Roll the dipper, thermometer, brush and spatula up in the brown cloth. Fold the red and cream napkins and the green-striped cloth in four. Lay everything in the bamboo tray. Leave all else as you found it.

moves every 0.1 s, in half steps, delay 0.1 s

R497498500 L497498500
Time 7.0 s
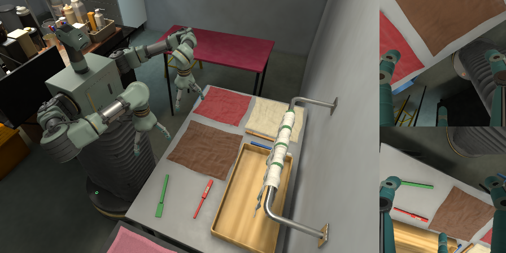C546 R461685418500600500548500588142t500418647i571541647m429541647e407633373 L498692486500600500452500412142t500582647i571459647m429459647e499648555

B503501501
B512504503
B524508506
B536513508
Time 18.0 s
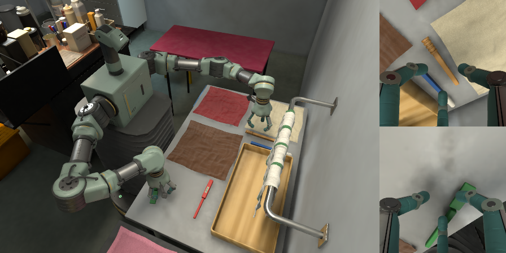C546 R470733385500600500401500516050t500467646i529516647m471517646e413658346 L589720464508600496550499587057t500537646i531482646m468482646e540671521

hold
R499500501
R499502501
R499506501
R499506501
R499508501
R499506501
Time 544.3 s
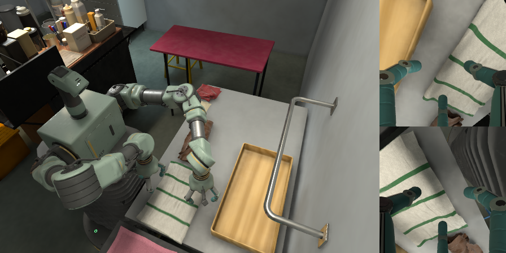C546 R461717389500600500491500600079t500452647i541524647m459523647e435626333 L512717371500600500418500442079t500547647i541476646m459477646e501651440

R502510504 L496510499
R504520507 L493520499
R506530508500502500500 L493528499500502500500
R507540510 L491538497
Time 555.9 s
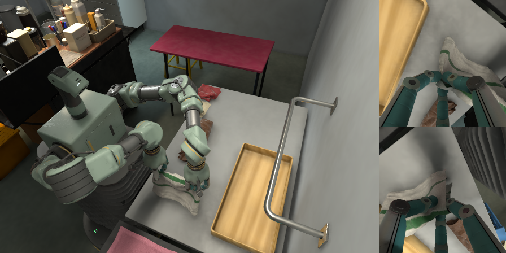C546 R470703389500600500491500600005t500482644i503498647m490501646e433622334 L508703372500600500418500442004t500508646i508494647m489493646e497641442

hold
hold
hold
hold
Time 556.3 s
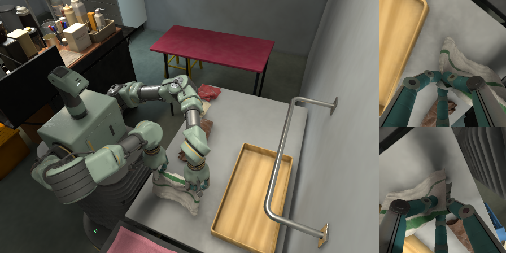C546 R470703389500600500491500600005t500482644i503498647m490501646e433622334 L508703372500600500418500442004t500508646i508494647m489493646e497641442

hold
hold
hold
hold
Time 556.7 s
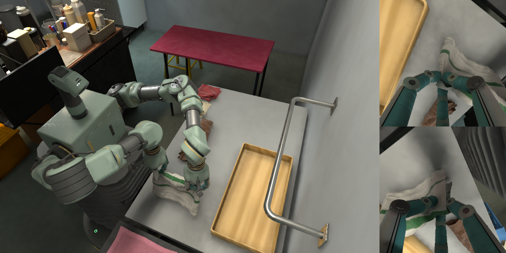C546 R470703389500600500491500600005t500482644i503498647m490501646e433622334 L508703372500600500418500442004t500508646i508494647m489493646e497641442

hold
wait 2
R500494497499496499500 L502494504499496499500
R501490496497490497500 L506492508497492497500
R504486490496484496500 L510486512497486497500
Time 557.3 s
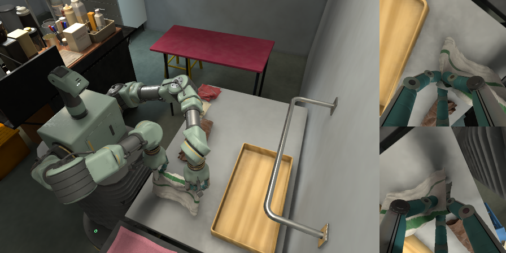C546 R470703389500600500491500600005t500482644i503498647m490501646e432622334 L508703372500600500419500442004t500508646i508494647m489493646e497641442

R507482484496478496500 L515482517496480496500
R509478479494474494500 L519478521494474494500
R512476473493468493500 L523476522494470492500
R515474470493464493500 L525476523494466492500
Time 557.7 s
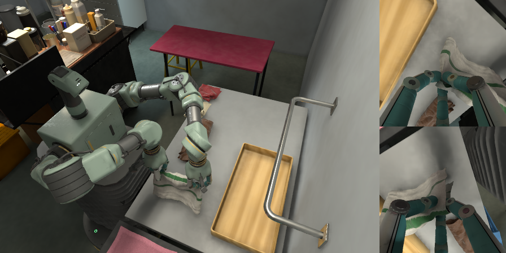C546 R471701386502600498480502598005t500482644i503498647m490501646e431620334 L511701374502600498425500434004t500508646i508494647m489493646e498640445

R518474470491462492500 L527474523494464492500
R522474468491462492500 L527476523493464493500
R525476468493462490500 L527476523493464493500
R526478470493462490500m515495492 L526478522493464493500
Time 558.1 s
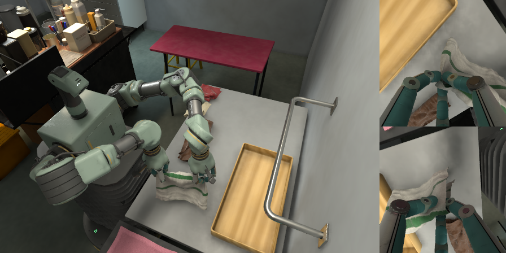C546 R474697381507600495461508592005t500482644i503498647m490502646e428619332 L515698377507600496438501421004t500508646i508494647m489493646e499638449

R528480471491462492500 L526480522493464493500
R529482472491462492500 L526482519494464492500
R532484472491464492500 L526484519493466490500
R533486474487464490500e497496503 L526484519490466490500
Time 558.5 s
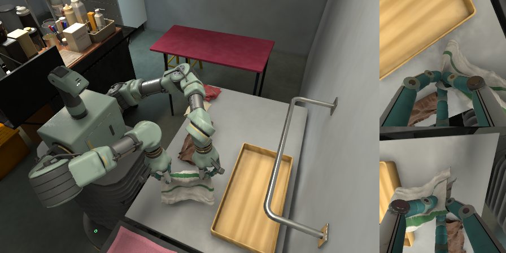C546 R479694376513599493443513581005t500482644i503498647m490502646e426618330 L520695380512599493455499411004t500508646i508494647m489493646e500636454

R536488474484466491500e500494508 L526486519487468490500
R539488474481466488500e503492511 L523488519484468491500
R543488475481468488500e506496508 L522488521483468489500
R546488472481468488500e506500506 L523488519483468489500
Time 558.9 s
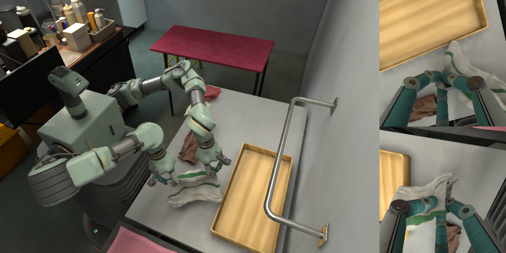C546 R485692372520597489430522568005t500482644i503498647m490502646e425617331 L524693383518598490472496404004t500508646i508494647m489493646e500636458

R547490470481468488500e507502504 L522490518483468489500
R549490469481466488500 L522490518483470489500
R552490469481466488500 L520490516483470489500
R553492470481466488500 L522490515483470489500
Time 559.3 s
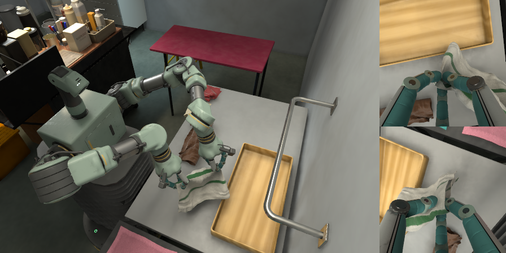C546 R493691367529594483421533551005t500482645i503498647m490502646e425617332 L529691386526595485489487401004t500508646i508494647m489493646e502636464

R556494470481468488500 L523492514483468489500
R556494470481468488500 L524494512483468489500
R556494470481468488500 L524494512483468489500
R556496470480470486500 L526496511483470489500
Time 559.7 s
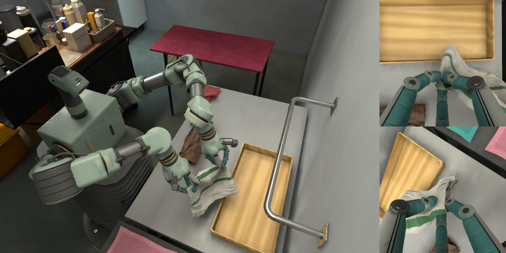C546 R503690362538590480415543532005t500482645i503498647m491502646e427618332 L533690388535592481505478403004t500508646i508494647m490493646e503636469

R559498473480474486500 L528496508481470488500
R562498473478478485500 L531498505480474486500
R563500474478482485500 L534498502478476485500
R566498474477484484500 L541498500475478482500
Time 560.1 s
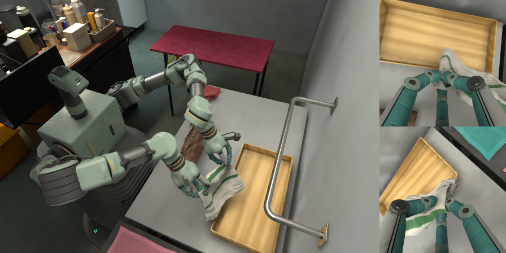C546 R513690357547585477415551514005t500482645i503498647m491503646e429620332 L538690389544587479519468407004t500508646i508494647m490493646e503637472

R569500477478484482500 L544498497474480481500
R570500476478484482500 L552498494474482481500
R573500475478484482500 L556500490474482481500
R571500474478486482500 L560500486475482479500
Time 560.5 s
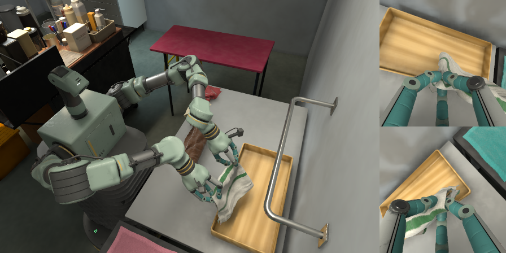C546 R524690353557577472419559500005t500482645i503498647m491503646e433623334 L545690389555579473526453415004t500508646i508494647m490493646e505641474

R571500474478486482500e536528517 L562500484474482478500
R570500473478486482500 L562502481474482478500
R570500473480486484500m515494492 L560500477474484478500
R569500471481488482500 L559502476478488479500
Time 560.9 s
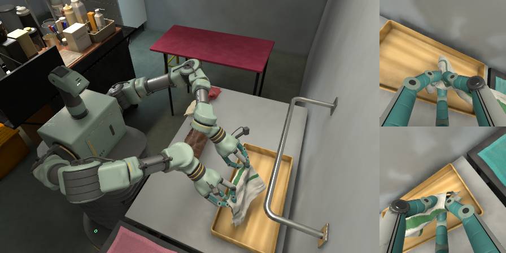C546 R536690349566568468426565486005t500482645i503498647m491503646e438627336 L556690386566568469528439426004t500508646i507494647m490493646e507646474

R567500470483492481500 L559502473482494478500
R566504469485496478500t500506498 L560504472487498476500
R566506469487498476500 L560506472489500476500
R566506469488500475500 L560506472489500476500
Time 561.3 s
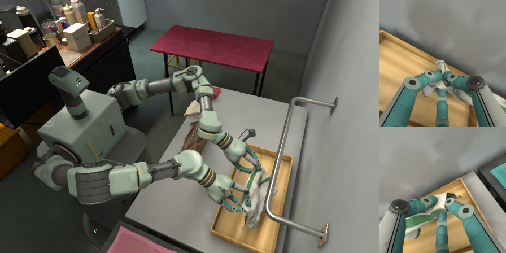C546 R548690344574558466433570475005t500482645i503498647m491503646e443632337 L566691382575557466524429434004t500508646i507494647m490493646e509652471

R566506469488500475500 L560506472489500476500
R559508473489500476500 L556506473490500479500
R550506476491500480500 L550506476492500482500
R538506481494500483500e526542511 L539504482494500486500
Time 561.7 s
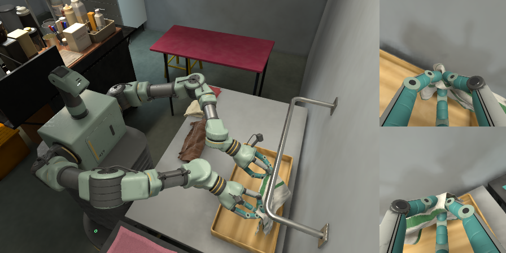C546 R559692339581545462443577471005t500482645i503498647m491503646e449641338 L577692377581545463514423438004t500508646i507494647m490493646e510659467

R528502485495500487500e520534511 L528502485494500489500
L515500493
hold
hold
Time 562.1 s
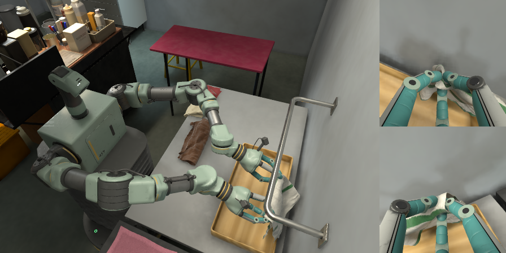C546 R565693336584538461449580468005t500482645i503498647m491503646e452645339 L583693374584538462509420441004t500508646i507494647m490493646e511663464

hold
hold
hold
hold
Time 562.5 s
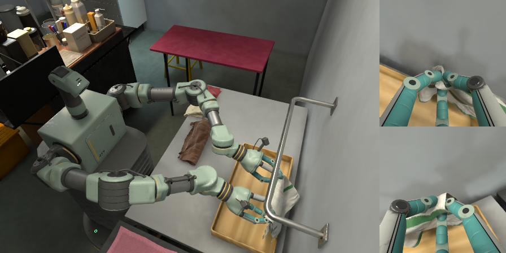C546 R565693336584538461449580468005t500482645i503498647m491503646e452646339 L583693374584538461509420441004t500508646i507494647m490493646e511664464

L497496500
hold
L496494499
hold
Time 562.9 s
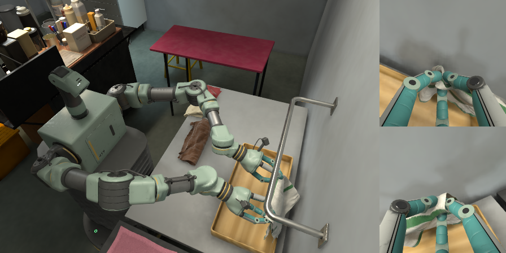C546 R565693336584538461449580468005t500482645i503498647m491503646e452646339 L583693374584538461509420441004t500508646i507494647m490493646e511664464

hold
L497496500
hold
hold
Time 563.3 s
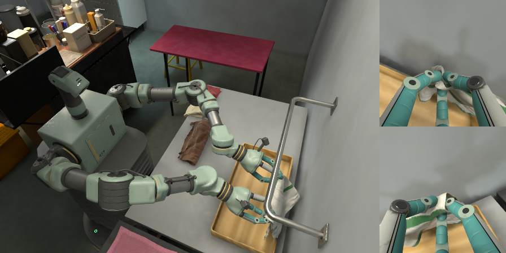C546 R565693336584538461449580468005t500482645i503498647m491503646e452646339 L583692374584538461509420441004t500508646i507494647m490493646e511664464

hold
hold
R496502499 L496502499
R496510496 L496510499
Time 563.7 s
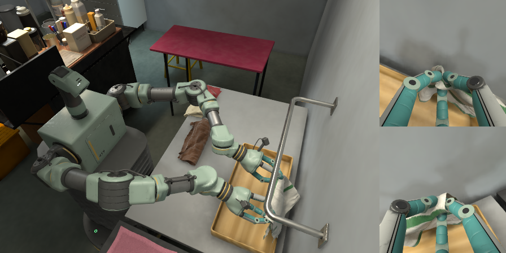C546 R565693336584538461449580468005t500482645i503498647m491503646e452646339 L583692374584538461509420441004t500508646i507494647m490493646e511664464

R493520496 L493520496e500510489
R491528495 L490528496e500508486
R486534495 L486536495e497496483
R483540495 L483540495e494486480
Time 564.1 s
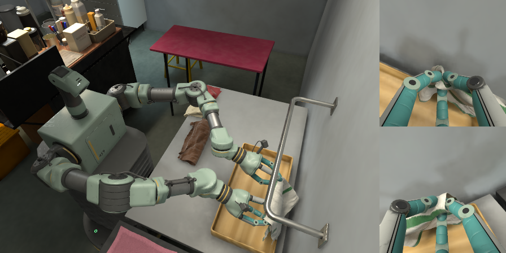C546 R565696335584538461449580468005t500482645i503498647m491503646e452647338 L582696373584538461509420441004t500508646i507494647m490493646e511664463

R477542498 L479542496e489470476
R475542501 L473538499e488462472
R469538504 L468538505e482448469
R465536508 L463536509e476440464
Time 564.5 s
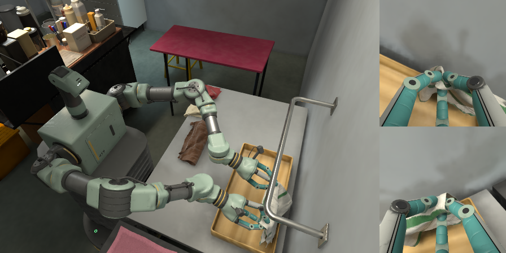C546 R562703335584538461449580468005t500482645i503498647m491503646e452650336 L579703372584537461509420441004t500508646i507494647m490493646e509660460

R461534512500500503500 L464534515503500503500e479450469
R461534515502500504500 L464532518503500506500e485466481
R464528515503500506500 L467528518504500507500
R471524513503500506500 L471524516503500508500
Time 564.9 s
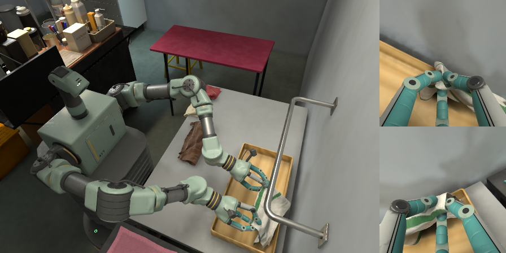C546 R556709336584539461448580469005t500482645i503498647m491503646e451651334 L573709374584539461509420440004t500508646i507494647m490493646e506651456

R476518511503500506500 L476518511
R482512508503500506500 L483512509502498504500
L487506505
R493502504 L493502504
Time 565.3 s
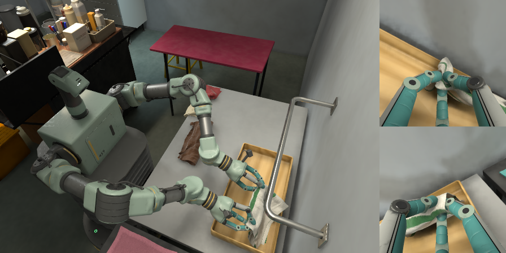C546 R553713338582542462446579470005t500482645i503498647m491503646e450651333 L570712376582542462512421439004t500508646i507494647m490493646e506650457

hold
R497498503
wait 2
R497496500
hold
L497494500
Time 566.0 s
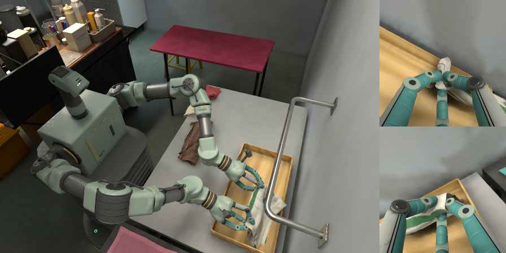C546 R552713338582543462446578470005t500482645i503498647m491503646e450651333 L570713376582542463513422439004t500508646i507494647m490493646e506650457

L497490500
L499484499499500499500
L499480499
L499476499498500496500
L499472499
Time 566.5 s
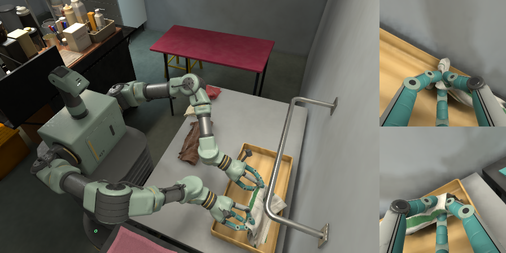C546 R552713338582543462446578470005t500482645i503498647m491503646e450651333 L570711376583542462512421440004t500508646i507494647m490493646e506649457

L499472499498500496500
L499472499
L499478499
L499482499499500499500
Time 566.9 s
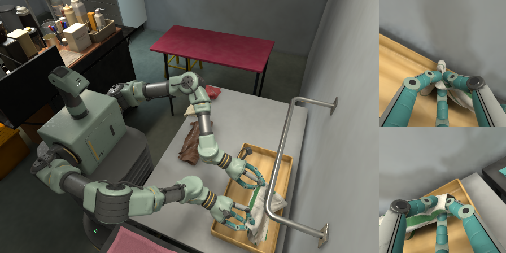C546 R552713338582543462446578470005t500482645i503498647m491503646e450651333 L570707376583540462511421440004t500508646i507494647m490493646e505648457

hold
L499492501
hold
hold
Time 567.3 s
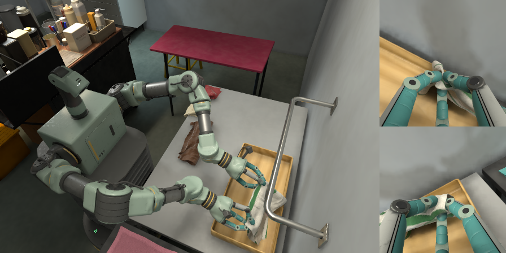C546 R552713338582543462446578470005t500482645i503498647m491503646e450651333 L570706375584540462511420441004t500508646i507494647m490493646e505647458

hold
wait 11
R492498503 L490498504
R464502518502500507500 L451510522503500506500e495482509
R432506531506500514500 L413524542506500514500e492468520
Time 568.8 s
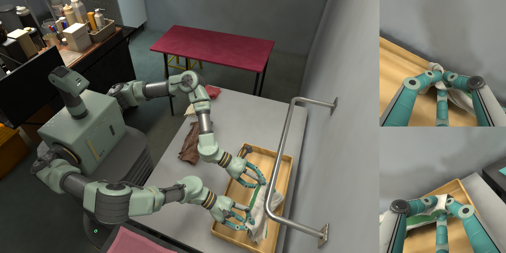C546 R552713338582543462445578470005t500482645i503498647m491503646e450651333 L570706376584540462511420441004t500508646i507494647m490493646e505647458

R420514537509500522500 L406544543512500525500
R433524530513500529500 L430558536516500532500
R465530516515500531500 L471562516518500536500
R490532504515500531500 L500556500516500535500
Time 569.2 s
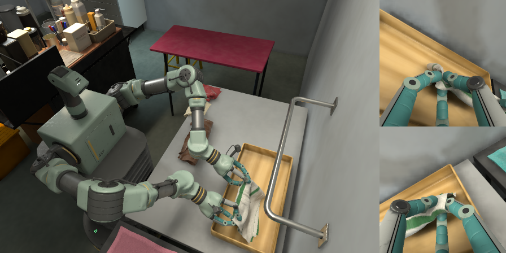C546 R541716344576554465437573474005t500482645i503498647m491503646e447645332 L557713382578552465520426436004t500508646i507494647m490493646e504642461

R503520500 L510536496512500525500e508524491
hold
R499500501502500504500
hold
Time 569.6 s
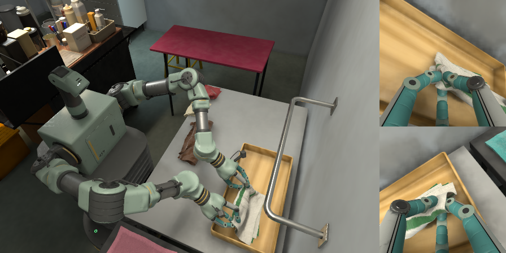C546 R541720344570564468429566478004t500482645i503498647m491503646e447646332 L558720381570564468530434431004t500508646i507494647m490493646e505645460

hold
hold
hold
hold
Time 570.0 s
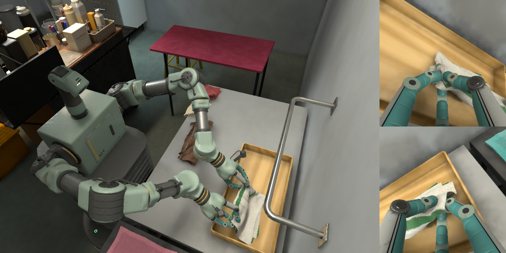C546 R541720344569565468428566478004t500482645i503498647m491503646e447646332 L558720382570564468530434431004t500508646i507494647m490493646e505645460

R497498500 L499492499499500499500
R499500499501500501500 L499488499497500497500
R501504499503500506500 L500484497497500494500
R503506497504500507500 L500480497496500493500
R504508498504500510500 L500474497496500490500
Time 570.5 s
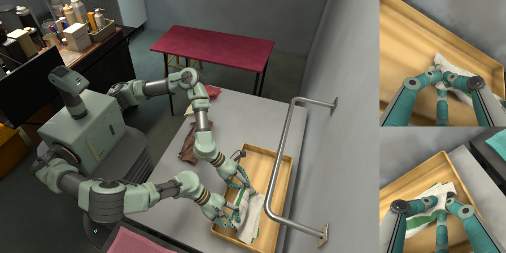C546 R541721344569565468428566478004t500482645i503498647m491503646e448646332 L558719381570563468529433432004t500508646i507494647m490493646e505645460

R504512498504500510500 L500470494496500490500
R504512498505500513500e510524501 L500468492495500487500
R506514497505500513500e510530498 L498470490495500487500
R504512496506500514500 L497472486494500489500
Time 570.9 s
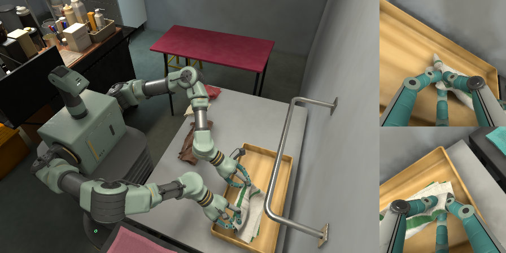C546 R542723343565570470424562480004t500482645i503498647m491503646e448647332 L558714380573559466526430433004t500508646i507494647m490493646e505643460

R504514496507500513500 L497472486496500490500
R506512497507500513500 L494472483496500490500
R504512498507500513500 L492472482496500490500
R504512498506500511500 L491476480497500492500
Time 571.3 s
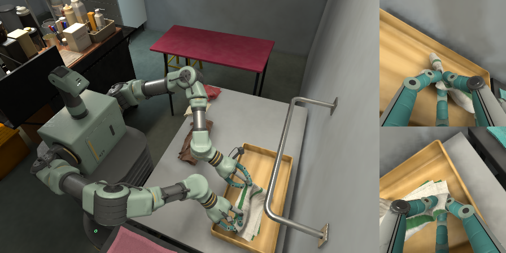C546 R543726343560576473420557482004t500482645i503498647m491503646e449651332 L558710378577554465521427435004t500508646i507494647m490493646e504642459

R503510500504500510500 L494480480496500493500
R503506500503500508500 L495484485497500494500
R500504500 L497488489
R500500500502500504500 L496492493
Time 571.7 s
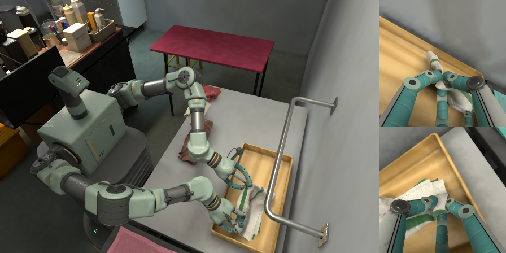C546 R544728342555580475416552484004t500482645i503498647m491503646e451653333 L558707375579550464518425437004t500508646i507494647m490493646e503642457

hold
hold
R497498500
hold
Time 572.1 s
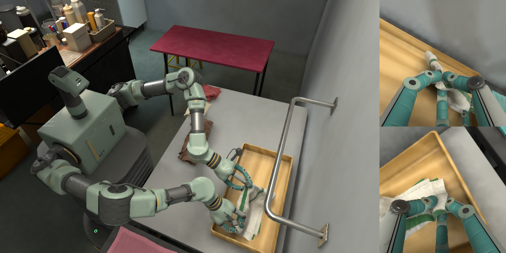C546 R544728342553581475415551484004t500482645i503498647m491503646e451653333 L557707374579549464518424437004t500508646i507494647m490493646e503642456

hold
L496500502
L492504500
L486510500500500503500
L483516500503500506500
L482522502503500508500e500508489
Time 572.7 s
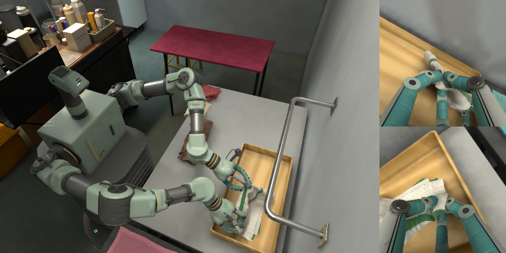C546 R544728342553581475415551484004t500482645i503498647m491503646e451653333 L556708374579549464518425437004t500508646i507494647m490493646e503642456

L483528503506500511500
L487528505506500511500
L490526504506500511500
L493522504504500510500
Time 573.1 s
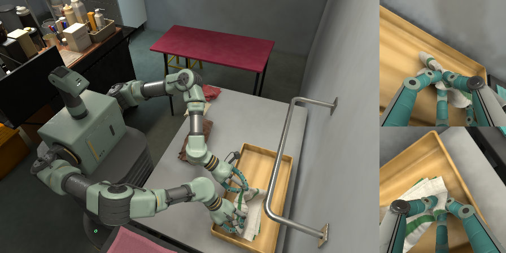C546 R544728342553581475415551484004t500482645i503498647m491503646e451654333 L554712374576555465522428435004t500508646i507494647m490493646e503642455

L493516504503500508500
L496508504
L497502503
hold
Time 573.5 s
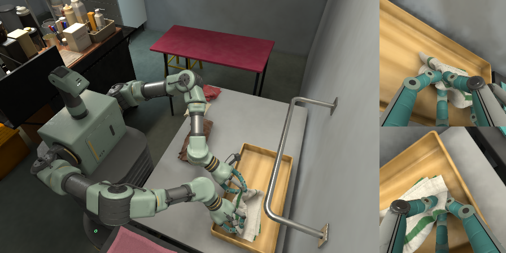C546 R544728342553581475415551484004t500482645i503498647m491503646e451654333 L553715375574559466525430433004t500508646i507494647m490493646e503644455

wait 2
R496490502 L500492503
R496482502499500499500 L503484506501500501500
R496470502498500496500 L506474508
R494462503497500494500 L507466510502500504500
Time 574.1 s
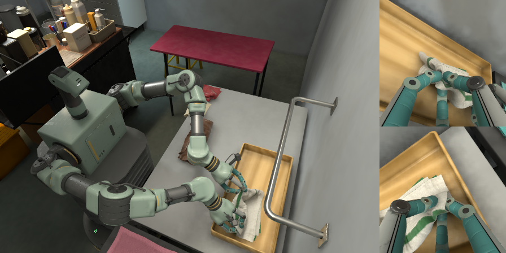C546 R544728342553581475415551484004t500482645i503498647m491503646e451653333 L554715375573559466526430433004t500508646i507494647m490493646e503643455

R493450504497500494500 L507458513503500506500
R493440504496500493500 L509450514502500507500
R490436504496500493500 L509446517504500507500
R490432504 L508444518503500508500e489468517
